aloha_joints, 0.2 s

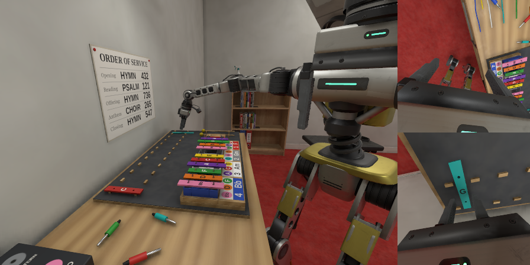R joints 93 101 -108 54 -79 63 -8, 224 -775 56, 20 -17 -97, 65 76 0, 38. L joints 116 35 -94 94 -67 99 -105, 436 140 285, 0 0 -100, 26 -97 0, 110. Torso joints 373. Base. Camera 732 220 351, -51 -81 -29, -84 54 -3
[2.032, 0.609, -1.645, 1.640, -1.177, 1.735, -1.833, 1.00, 1.621, 1.771, -1.888, 0.948, -1.383, 1.091, -0.146, 0.34, 0.373, 0.000, 0.000, 0.000]

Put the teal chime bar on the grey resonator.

[2.035, 0.606, -1.644, 1.636, -1.174, 1.739, -1.834, 1.00, 1.663, 1.772, -1.938, 0.949, -1.385, 1.079, -0.145, 0.34, 0.371, 0.000, 0.000, 0.000]
